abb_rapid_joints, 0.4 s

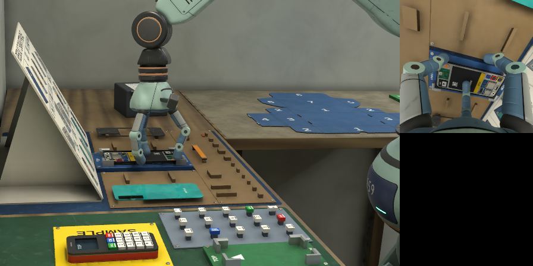R joints 6 40 86 11 50 -5, 536 -28 30, -5 13 -99, 99 -14 -6, 71, tips 0 -45 147, 39 22 147, -35 20 143. Torso joints 274. Base. Camera 622 1274 435, -13 -96 -26, -99 12 6
MoveAbsJ [6.1,39.9,86.0,10.6,50.2,-4.8], vmax, fine, tool0;
g_MoveTo 71.2;
Set_thumb [0.0,-45.4,146.6];
Set_index [39.1,22.3,146.6];
Set_middle [-35.0,20.0,142.6];
Set_torso [274.3];
Set_base [0.0,0.0,0.0];

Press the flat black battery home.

MoveAbsJ [6.4,41.6,85.1,12.3,51.0,-6.2], vmax, fine, tool0;
g_MoveTo 79.0;
Set_thumb [0.0,-44.8,146.6];
Set_index [39.2,22.7,146.7];
Set_middle [-44.5,25.7,149.4];
Set_torso [273.3];
Set_base [0.0,0.1,0.0];
